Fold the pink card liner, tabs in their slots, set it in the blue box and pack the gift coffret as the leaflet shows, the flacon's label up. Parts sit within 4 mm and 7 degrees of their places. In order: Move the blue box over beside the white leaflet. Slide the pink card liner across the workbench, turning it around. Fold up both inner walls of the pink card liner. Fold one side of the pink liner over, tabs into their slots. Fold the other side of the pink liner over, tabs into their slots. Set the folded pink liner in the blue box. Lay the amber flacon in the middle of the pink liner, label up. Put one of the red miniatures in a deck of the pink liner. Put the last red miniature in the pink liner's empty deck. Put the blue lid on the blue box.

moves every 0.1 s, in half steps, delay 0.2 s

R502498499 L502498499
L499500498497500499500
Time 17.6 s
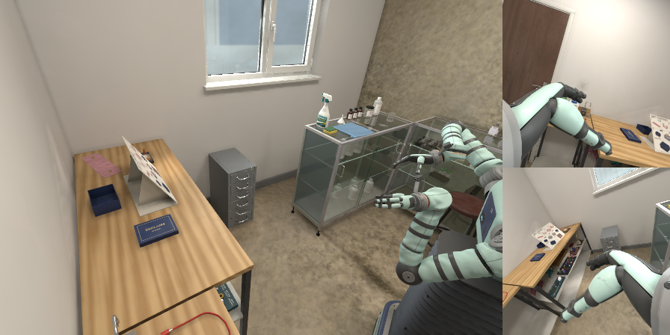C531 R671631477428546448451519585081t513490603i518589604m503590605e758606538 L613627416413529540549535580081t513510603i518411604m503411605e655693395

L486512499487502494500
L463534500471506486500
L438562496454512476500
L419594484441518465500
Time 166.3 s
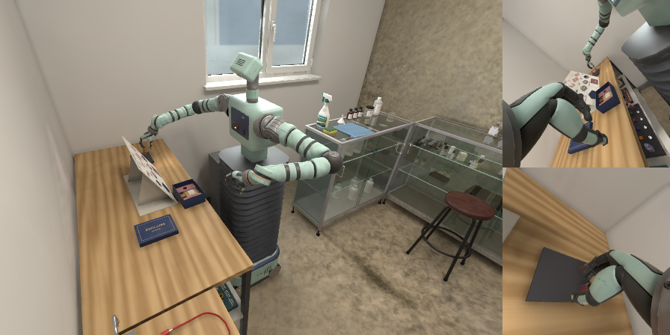C531 R329692624501600499400501506034t513516605i518563605m503563605e413635665 L487658469473594521574534442033t512500604i516473585m501436603e584619463

R466508539502520501500
R482504518502510501500
R496500505
hold
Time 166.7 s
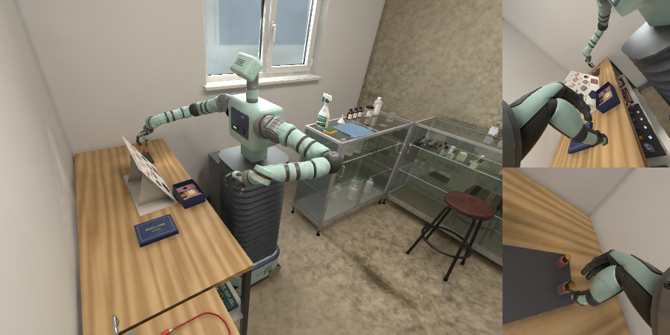C531 R321695634501600499403501522034t513516605i518563605m503563605e410637660 L487658469473594521574534442033t512500604i516473585m501436603e584619463

hold
hold
hold
R501498498
hold
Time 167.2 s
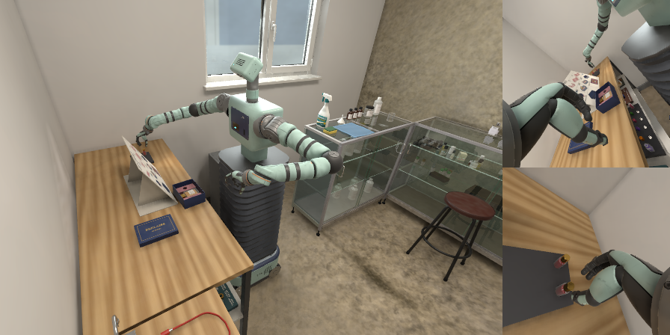C531 R321695634500600500403500522034t513516605i518563605m503563605e410637660 L487658469473594521574534442033t512500604i516473585m501436603e584619463

R503496499
hold
hold
R501512498499500502500
R499526497
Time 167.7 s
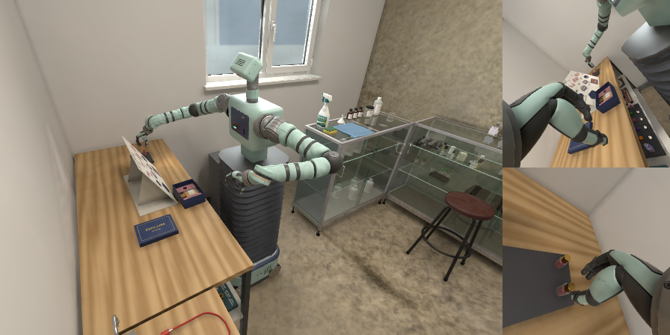C531 R321695633500600500403500522034t513516605i518563605m503563605e410637660 L487658469473594521574534442033t512500604i516473585m501436603e584619463

R500528500
R501524498
R502514501
hold
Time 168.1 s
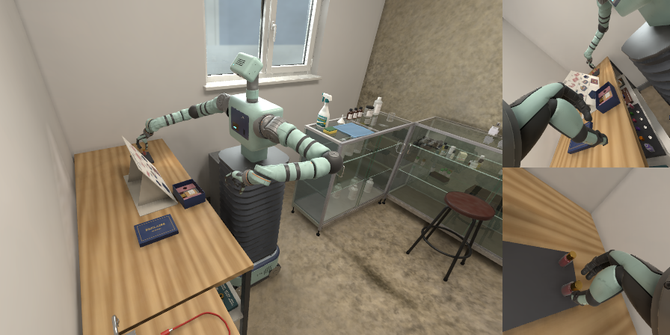C531 R320702633500600499403500522034t513516605i518563605m503563605e410641658 L487658469473594521574534442033t512500604i516473585m501436603e584619463

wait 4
R502496501
hold
hold
Rt500505500i500495500m500495500
hold
Rt500506500i500495500m500495500
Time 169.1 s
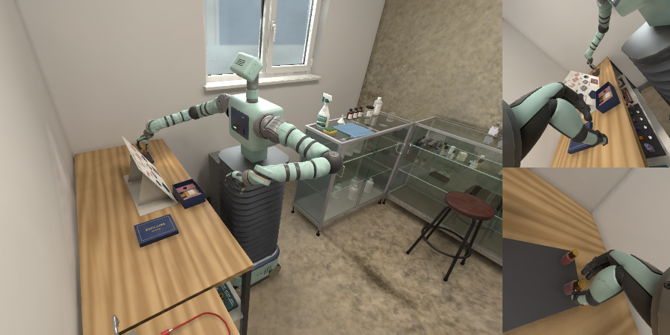C531 R321702633500600500403500522034t513516605i518563605m503563605e410641658 L487658469473594521574534442033t512500604i516473585m501436603e584619463

Rt500505500i500495500m500495500
Rt500505500i500495500m500495500
Rt500504500i500495500m500495500
Rt500505500i500495500m500495500
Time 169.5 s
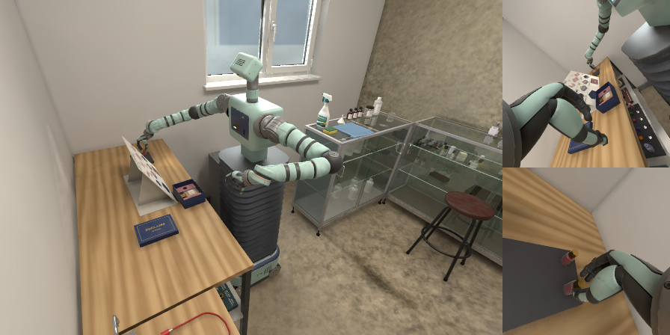C531 R321702633500600500403500522021t513523605i518556605m503556605e410641658 L487658469473594521574534442033t512500604i516473585m501436603e584619463

Rt500505500i500495500m500495500
Rt500505500i500495500m500495500
Rt500504498i500498499m500500499
Rt501508497i500495498m500500499
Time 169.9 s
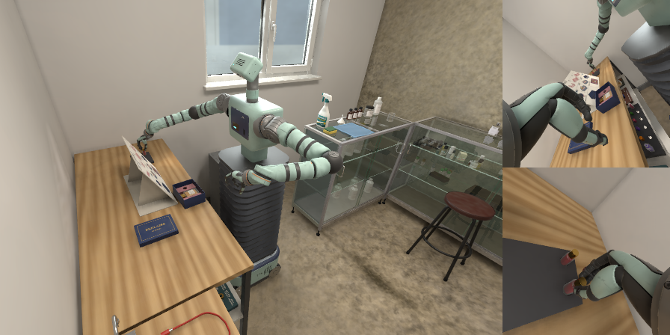C531 R321702633500600500403500522012t513527605i518552606m503550606e410641658 L487658469473594521574534442033t512500604i516473585m501436603e584619463

Rt501510496i499494497m500500498
Ri499492497m500498499
hold
Rt502509498m500498500
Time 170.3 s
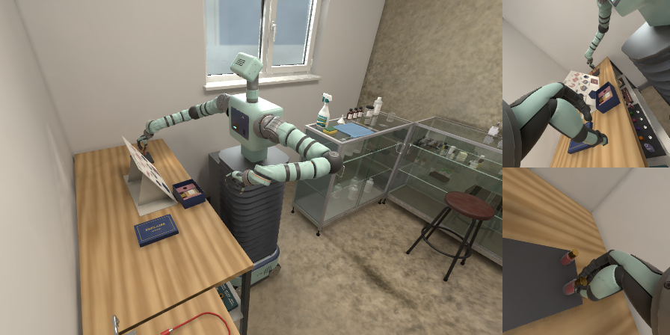C531 R321702633500600500403500522009t512529604i518552605m503549604e410641658 L487658469473594521574534442033t512500604i516473585m501436603e584619463

hold
Ri500491497
R502486501t502510497
R502468501
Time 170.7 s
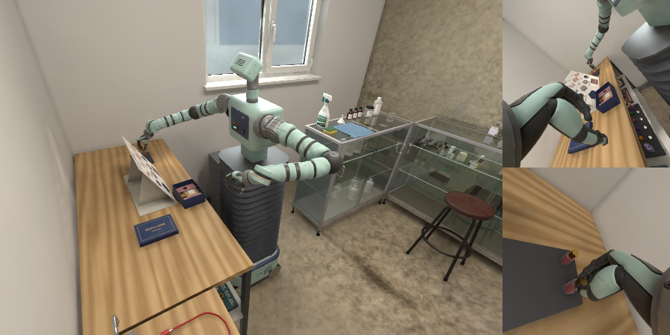C531 R321702633500600500403500522009t512529604i518552605m503549604e410641658 L487658469473594521574534442033t512500604i516473585m501436603e584619463

R504448500
R510428498500498500500
R530430488500490500500
R564452473499480502500
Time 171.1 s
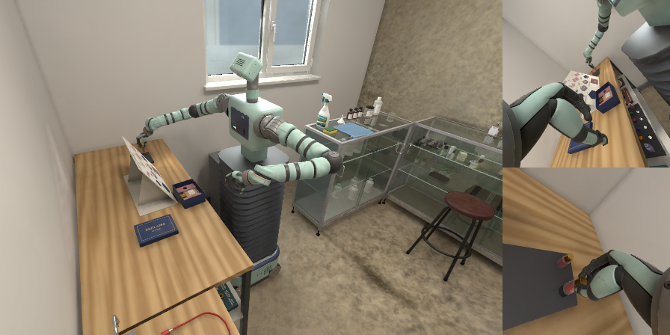C531 R321694633500600500402500522009t512529604i518551605m503549604e410636661 L487658469473594521574534442033t512500604i516473585m501436603e584619463

R586474464499472502500
R595486459499470502500
R597492455500470500500
R596492453498470499500
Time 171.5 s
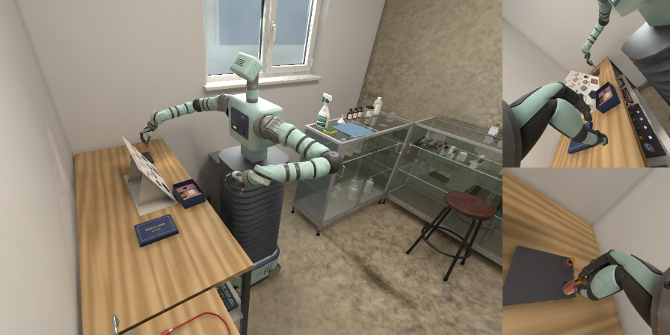C531 R335685626498600500400498506009t512529604i518551605m503549604e418629673 L487658469473594521574534442033t512500604i516473585m501436603e584619463

R591492448498472499500
R587494444500474500500
R583494438498476499500
R581494432498480499500
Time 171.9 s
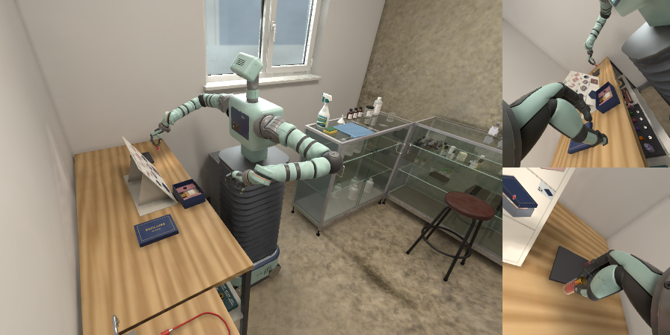C531 R356684615497600499401497484009t512529604i518551605m503549604e423624679 L487658469473594521574534442033t512500604i516473585m501436603e584619463

R575496427498482499500
R568496422498484499500
R564498417500488500500
R558498415500490500500t503509497m500498499
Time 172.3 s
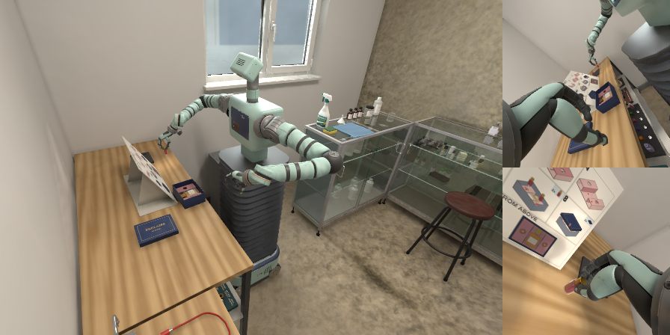C531 R373683600497600498405496470009t512529604i518551605m503549604e422630676 L487658469473594521574534442033t512500604i516473585m501436603e584619463

R555496413498490499500
R555496413498492499500
R557498414500492500500
R557498414500492500500
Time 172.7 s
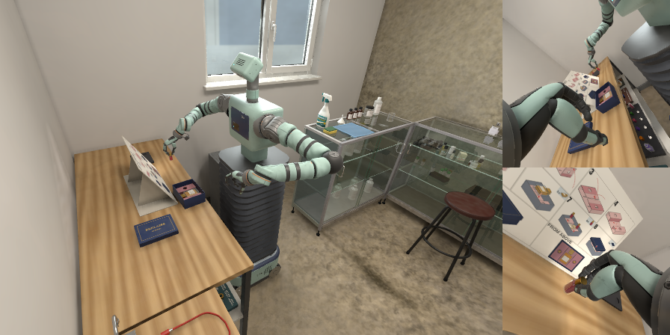C531 R386683581496600498407496463008t513529604i518551605m503548604e416646663 L487658469473594521574534442033t512500604i516473585m501436603e584619463

R557496414498492499500
R557496414497490501500
R556498416499490502500e497544403
R556498416500492500500e501538401
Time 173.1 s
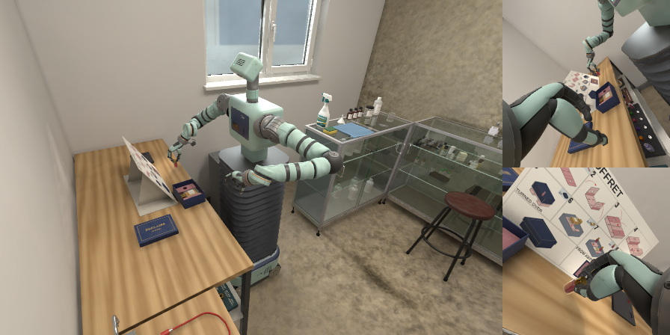C531 R398683561496600498410496457008t513529604i518551605m503548604e414659642 L487658469473594521574534442033t512500604i516473585m501436603e584619463

R556496416498492499500e510532401
R556496416498492499500e516526401
R556496416500492500500e520520403
R555496418500492500500e522512407
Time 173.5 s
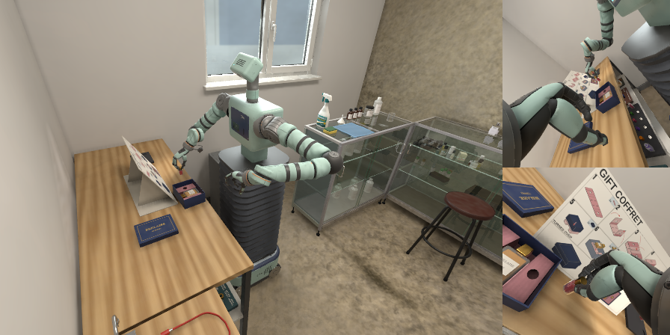C531 R410683541496600497413495451008t513529604i518551605m503548604e416667619 L487658469473594521574534442033t512500604i516473585m501436603e584619463

R555496418497490501500e524504412
R555498418497490501500e523498415
R551508425498492499500e518490425
R544526435498494499500e511488443
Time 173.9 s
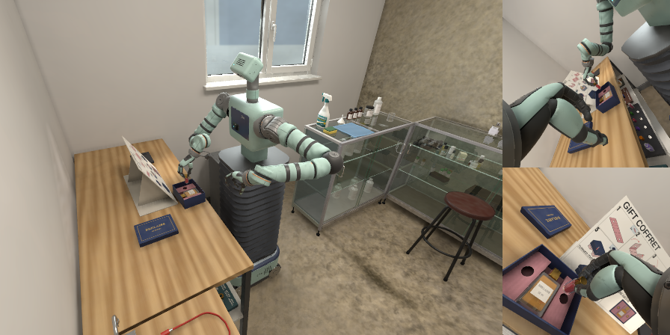C531 R423683522495600497416495446008t513529604i518551605m503548604e421668599 L487658469473594521574534442033t512500604i516473585m501436603e584619463

R530538457e505490467
R511544485498498499500e496494494
R499534502498498499500
R497514505
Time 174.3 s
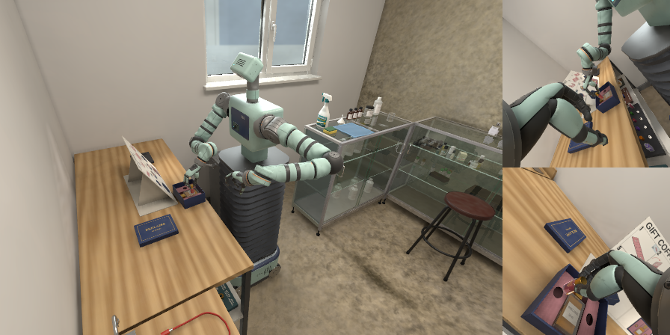C531 R431690509495600497418495443008t513529604i518551605m503548604e423666591 L487658469473594521574534442033t512500604i516473585m501436603e584619463

hold
hold
L502498501
hold
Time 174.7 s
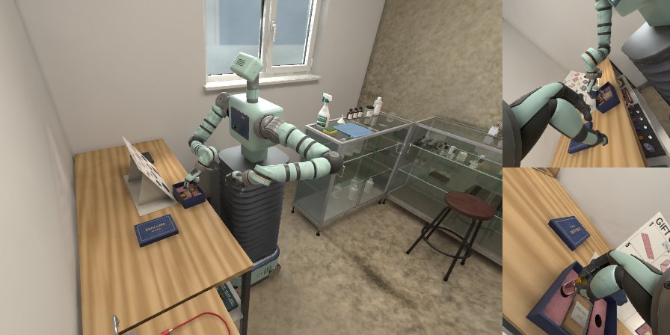C531 R431694509496600497419494442008t513529604i518551605m503548604e422666592 L487658469473594521574534442033t512500604i516473585m501436603e584619463

hold
hold
hold
R500498504
hold
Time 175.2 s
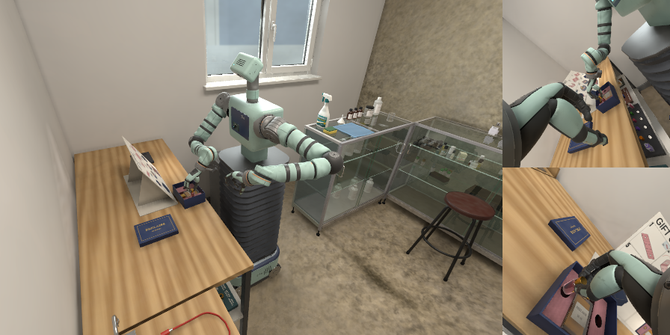C531 R431694509496600497419495442008t513529604i518551605m503548604e422666592 L487658469473594521574534442033t512500604i516473585m501436603e584619463

hold
R501500507498500504500
R502504510497498505500
R501506507
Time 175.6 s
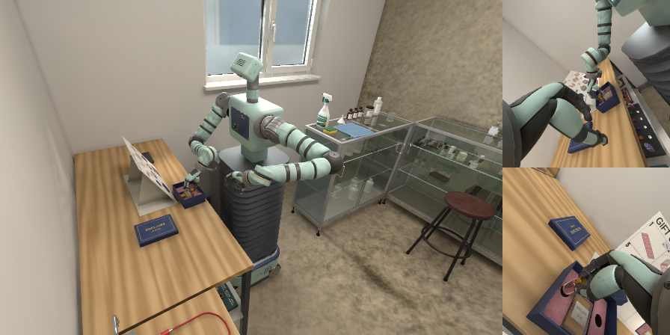C531 R431694509495600496419493442008t513529604i518551605m503548604e422666592 L487658469473594521574534442033t512500604i516473585m501436603e584619463

R500506504
R501508503
R499510502
R498514504
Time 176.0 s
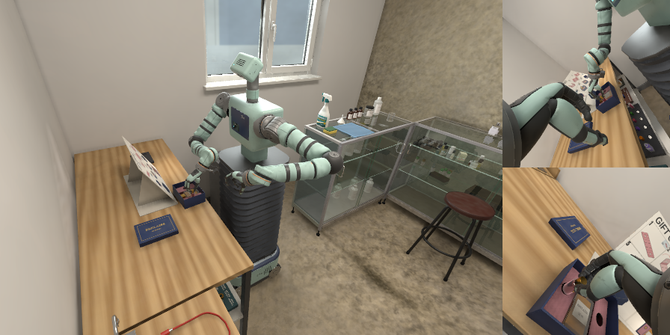C531 R431696510493600495419492441008t513529604i518551605m503548604e422666593 L487658469473594521574534442033t512500604i516473585m501436603e584619463

R500518504
R500520504
R500516504
R501510503
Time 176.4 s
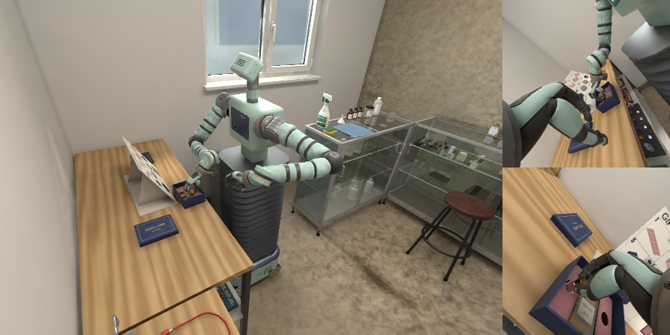C531 R431700510493600496419492441008t513529604i518551605m503548604e421667594 L487658469473594521574534442033t512500604i516473585m501436603e584619463

R501506503
hold
hold
hold
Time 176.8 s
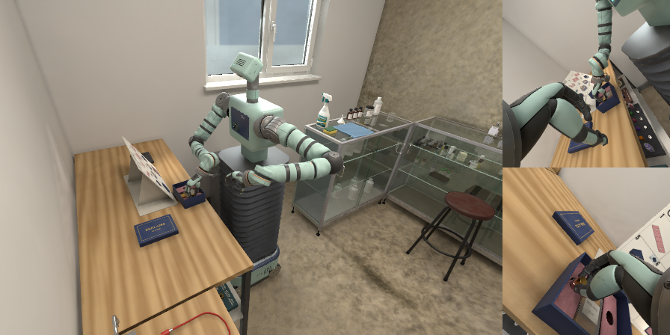C531 R431703510493600495419492441008t513529604i519551605m503548604e422667595 L487658469473594521574534442033t512500604i516473585m501436603e584619463

Rt501505499i499495499m500499500
Rt500501500i500499500m500499500
Rt500499500i500501500m500501500
Rt500498500i500502500m500502500
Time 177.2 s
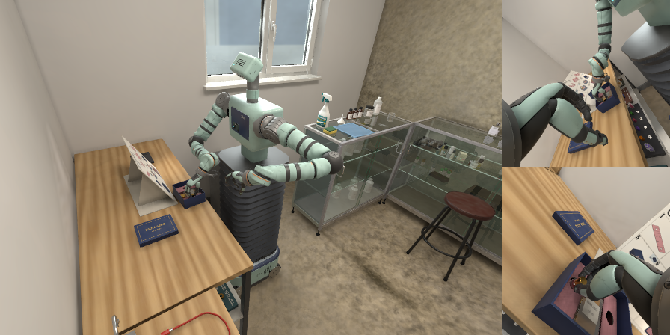C531 R431703510493600495419492441009t513528605i518552606m503548604e422667595 L487658469473594521574534442033t512500604i516473585m501436603e584619463

Rt500498500i500502500m500503500
Rt500497500i500503500m500504500
Rt500492500i500508500m500510501
Rt500491500i500508500m500511501
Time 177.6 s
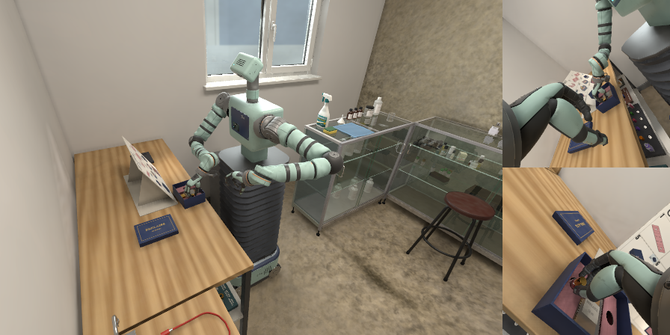C531 R431702510493600495419492441014t513526605i519554606m503551604e422667595 L487658469473594521574534442033t512500604i516473585m501436603e584619463

Rt500492500i499506500m500509501
Rm500505500
hold
hold
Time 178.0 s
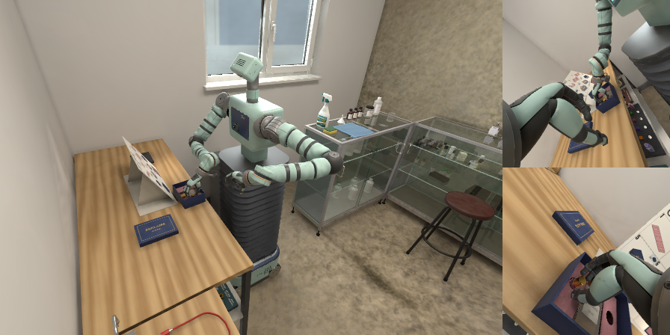C531 R431702510493600496419492441032t513517605i518562606m503561605e422667595 L487658469473594521574534442033t512500604i516473585m501436603e584619463

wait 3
R499496502
R499482502
R501458503e498496495
R490446522498502499500e493498510
R468448553500506500500e486504540
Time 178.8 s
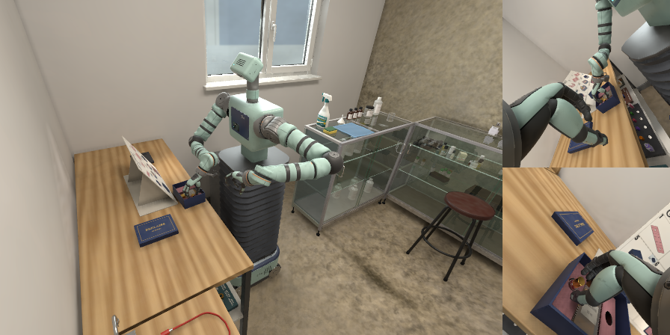C531 R430700510493600496419492441034t513516605i518562606m503562605e421666594 L487658469473594521574534442033t512500604i516473585m501436603e584619463

R450460582500510500500e481506568
R439476600500514500500e478500589
R434488606501514498500e475492599
R434490606501514498500e476482606
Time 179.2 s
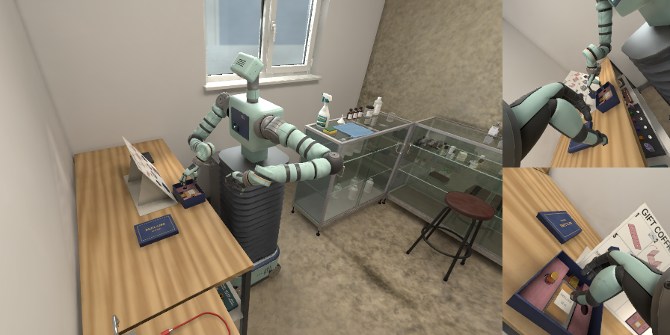C531 R422690523494600495416492446034t513516605i518562606m503562605e417667609 L487658469473594521574534442033t512500604i516473585m501436603e584619463

R434490606502514501500e480472608
R434490606502514501500e483462609
R433492608503514499500e487452611
R433490608501512498500e493440612
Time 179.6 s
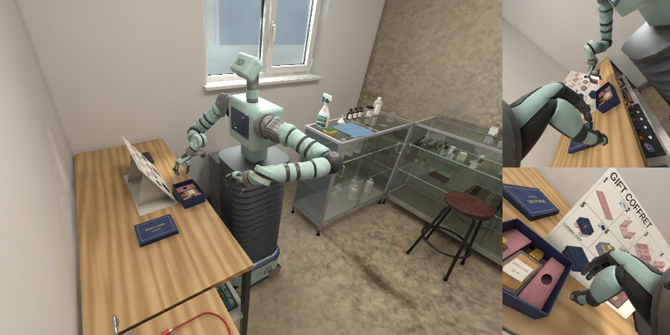C531 R408688546494600496411493455034t513516605i518562606m503562605e412661633 L487658469473594521574534442033t512500604i516473585m501436603e584619463

R434490606501512498500e501430609
R434490606501514498500e508422599
R432490605502514501500e516416592
R433490603502514501500e520412583
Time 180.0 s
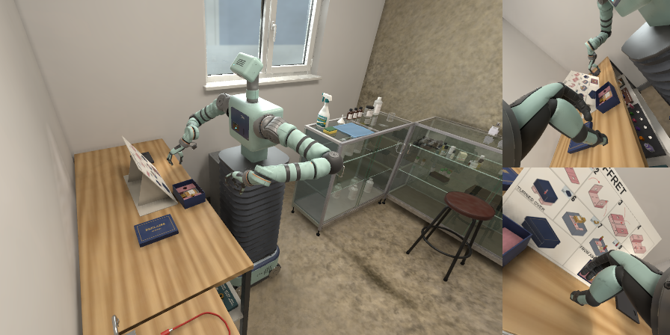C531 R393687570495600497407494464034t513516605i518562606m503562605e412645658 L487658469473594521574534442033t512500604i516473585m501436603e584619463

R429490602501516498500
R423492596501516498500
R414494587501518498500
R408496578501520498500
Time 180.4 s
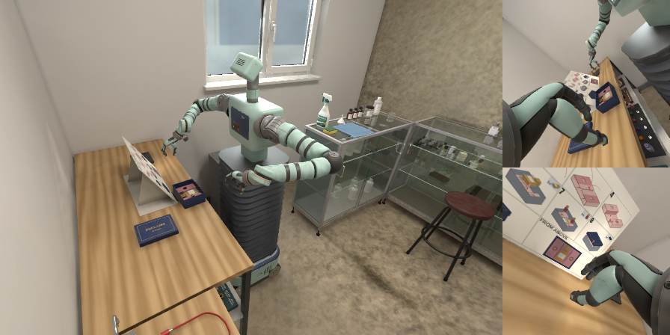C531 R377685593496600498403496475034t513516605i518562606m503562605e417626673 L487658469473594521574534442033t512500604i516473585m501436603e584619463

R400498570501520498500
R393500562502522501500
R389502551502524501500
R387504541501524498500
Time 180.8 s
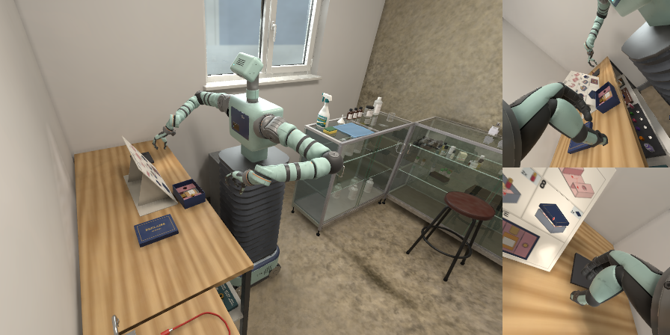C531 R355685610498600498401497489034t513516605i518562606m503562605e416621674 L487658469473594521574534442033t512500604i516473585m501436603e584619463

R385506536501524498500
R383508533503524499500
R386508530502524501500
R394510527502522501500
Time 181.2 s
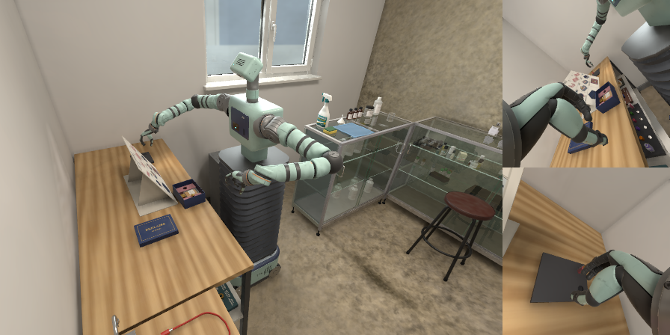C531 R329686620499600499400499508034t513516605i518562606m503562605e408629663 L487658469473594521574534442033t512500604i516473585m501436603e584619463

R423520518502516501500
R464536505502508501500
R492534498
R502516496
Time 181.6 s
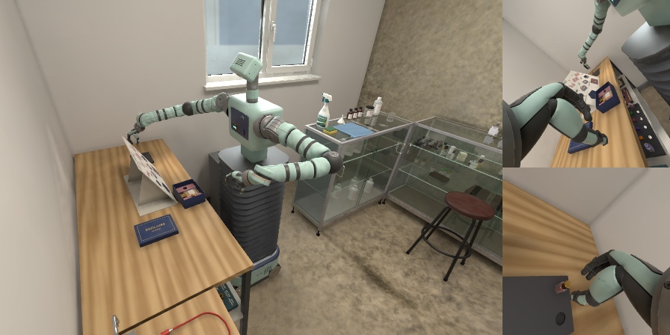C531 R309690625500600499402501522034t513516605i518562606m503562605e400634646 L487658469473594521574534442033t512500604i516473585m501436603e584619463

hold
hold
hold
hold
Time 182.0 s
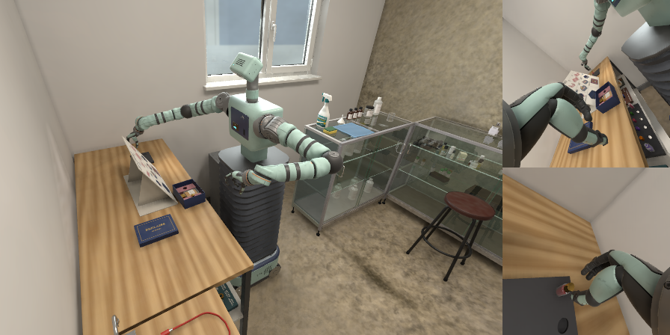C531 R309694625500600500403500522034t513516605i518562606m503562605e400635645 L487658469473594521574534442033t512500604i516473585m501436603e584619463

hold
hold
hold
R503496499
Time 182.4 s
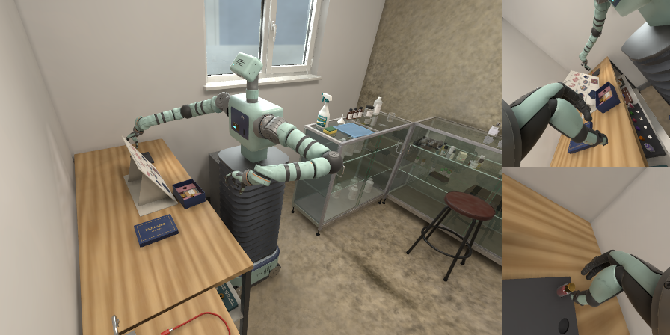C531 R309694625500600500403500522034t513516605i518562606m503562605e400635645 L487658469473594521574534442033t512500604i516473585m501436603e584619463

hold
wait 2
R503516499
R504532497
R503534499
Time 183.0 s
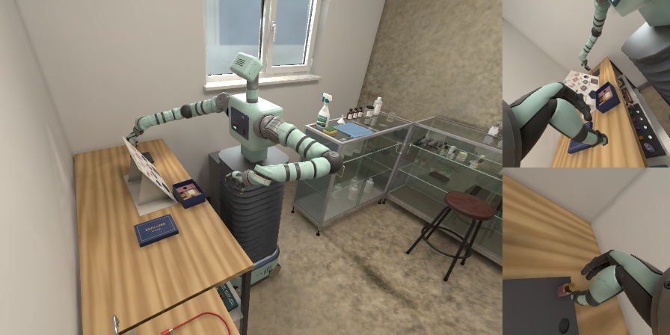C531 R309694624500600500403500522034t513516605i518562606m503562605e400636644 L487658469473594521574534442033t512500604i516473585m501436603e584619463

R502530501
R502516501
hold
hold
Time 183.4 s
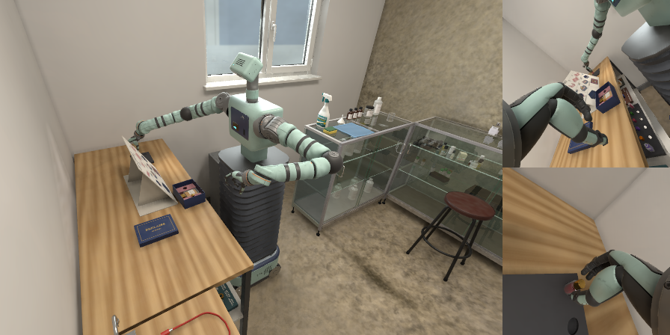C531 R309702624500600500402500522034t513516605i518562606m503562605e400639641 L487658469473594521574534442033t512500604i516473585m501436603e584619463

R502496501
Rt500504500i500496500m500497500
Rt500507500i500494500m500495500
Ri500494500
Rt500505500i500493500m500495500
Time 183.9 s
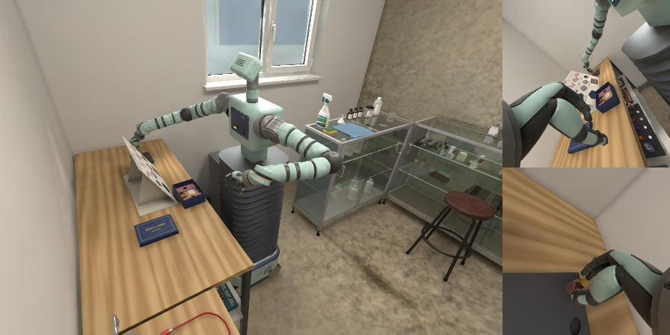C531 R309702624500600500403500522028t513519605i518559606m503560605e400639641 L487658469473594521574534442033t512500604i516473585m501436603e584619463

Rt500505500i500493500m500495500
Ri500493500m500495500
Rt500505500i500494499m500495500
Rt500505500m500495500
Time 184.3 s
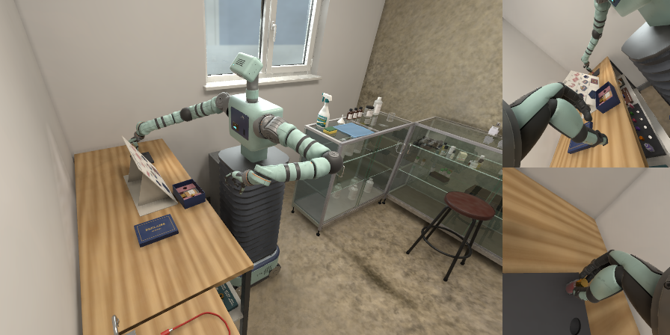C531 R309702624500600500403500522015t513525605i518551606m503554605e400639641 L487658469473594521574534442033t512500604i516473585m501436603e584619463

Rt499500500m500495500
Rt500504499i500496499m500500499
Rt500508497i500494498m500500499
Rt501509497
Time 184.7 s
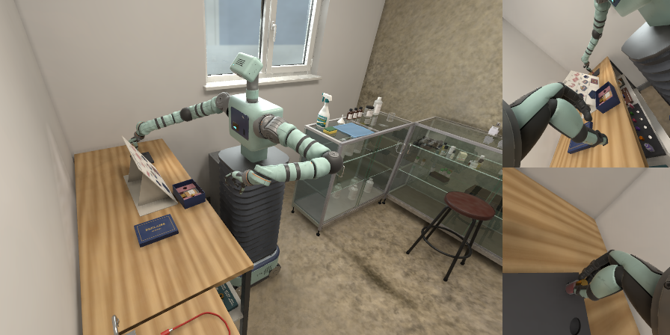C531 R309702624500600500403500522011t513526605i518549605m503550605e400639641 L487658469473594521574534442033t512500604i516473585m501436603e584619463

Rt501509497i499494498m500498499
hold
Rt501507498
hold
